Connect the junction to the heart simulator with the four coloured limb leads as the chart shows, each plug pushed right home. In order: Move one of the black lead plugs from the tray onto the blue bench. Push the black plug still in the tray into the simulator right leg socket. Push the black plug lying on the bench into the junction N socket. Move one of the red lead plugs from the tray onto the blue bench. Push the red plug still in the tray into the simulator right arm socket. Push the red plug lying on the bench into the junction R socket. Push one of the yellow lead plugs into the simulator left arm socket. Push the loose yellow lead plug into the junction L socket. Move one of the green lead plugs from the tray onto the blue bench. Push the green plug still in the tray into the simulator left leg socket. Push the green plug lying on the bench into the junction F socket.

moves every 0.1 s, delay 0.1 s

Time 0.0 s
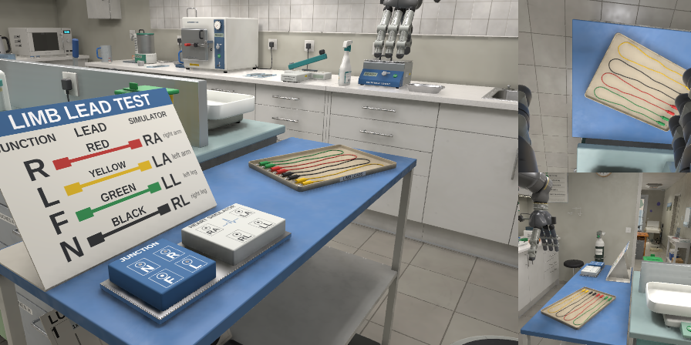C519 R600515573500600500447500415152t500408676i530590678m500590678r470590678e674428510

hold
B500500502
B500500507
B500500514
B500500521
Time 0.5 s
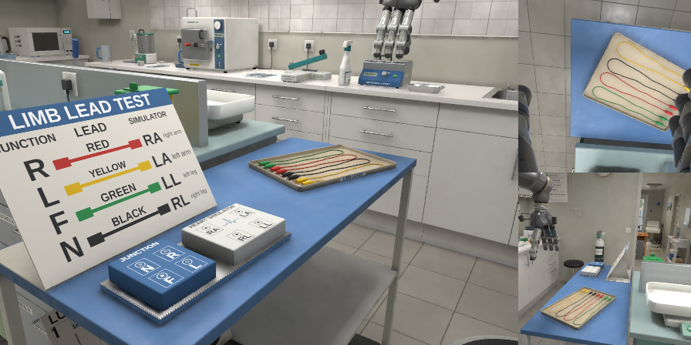C519 R598515571500600500449500414152t500408676i530590678m500590678r470590678e674428510

B500500528
R500500499 B500500535
B500500541
R499500499 B500500547
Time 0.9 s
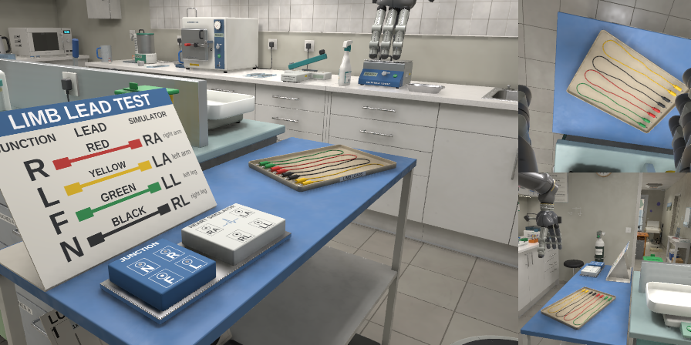C519 R591515561500600500457500410152t500408676i530590678m500590678r470590678e672428507

B500500553
B500500558
B500500563
B500500567
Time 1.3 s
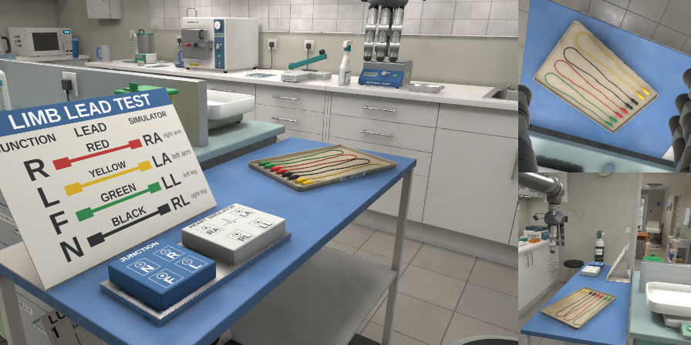C519 R581515544500600500470500405152t500408676i530590678m500590678r470590678e668428502

B500500571
B500500574
B500500577
R500500499 B500500580
